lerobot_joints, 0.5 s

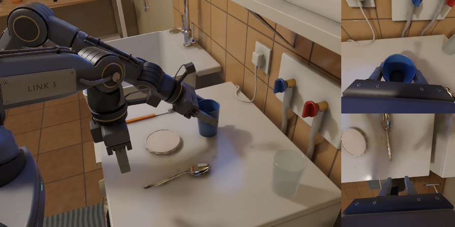R joints -13 20 9 96 -22 73 30, 435 -135 149, 0 0 -100, 0 -100 0, 35. L joints -25 53 -17 77 -36 8 32, 720 42 71, 74 -18 -64, -23 -97 0, 69. Torso joints 455. Camera 446 -595 587, 18 79 -59, 95 -29 -9
{"right_j1.pos": -13.4, "right_j2.pos": 20.3, "right_j3.pos": 8.7, "right_j4.pos": 95.6, "right_j5.pos": -22.5, "right_j6.pos": 73.4, "right_j7.pos": 30.1, "right_grip.pos": 32, "left_j1.pos": -25.5, "left_j2.pos": 52.9, "left_j3.pos": -17.4, "left_j4.pos": 77.0, "left_j5.pos": -35.7, "left_j6.pos": 7.6, "left_j7.pos": 31.5, "left_grip.pos": 63, "t1.pos": 455.0}

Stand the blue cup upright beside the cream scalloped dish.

{"right_j1.pos": -13.4, "right_j2.pos": 20.3, "right_j3.pos": 8.7, "right_j4.pos": 95.6, "right_j5.pos": -22.5, "right_j6.pos": 73.4, "right_j7.pos": 30.1, "right_grip.pos": 32, "left_j1.pos": -25.7, "left_j2.pos": 52.3, "left_j3.pos": -17.6, "left_j4.pos": 77.7, "left_j5.pos": -35.7, "left_j6.pos": 7.5, "left_j7.pos": 31.6, "left_grip.pos": 79, "t1.pos": 455.1}
